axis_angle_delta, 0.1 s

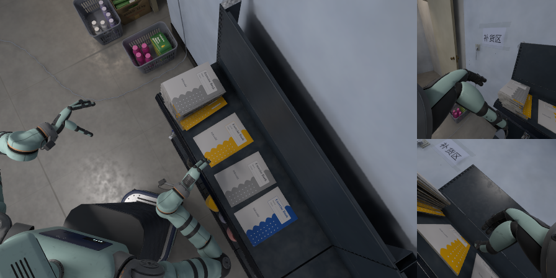R 413 -309 94, 67 -37 -64, 56 -31 77, 26, tips 13 19 104, 18 58 105, 3 58 105. L 439 71 282, 25 -75 -62, -97 -24 -10, 81, tips 13 10 103, 18 -89 104, 3 -89 105. Camera 296 -357 1182, 19 5 -98, 26 -97 0

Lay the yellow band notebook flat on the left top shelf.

right position: -0.5 0.3 1.9; rotation: -0.45 -0.89 -0.01 1.3; gripper: 2.6; thumb: 0.0 0.0 0.0; index: 0.0 0.0 0.0; middle: -0.1 0.0 0.0
left position: 0.0 0.0 0.0; rotation: -0.07 -0.94 -0.34 0.1
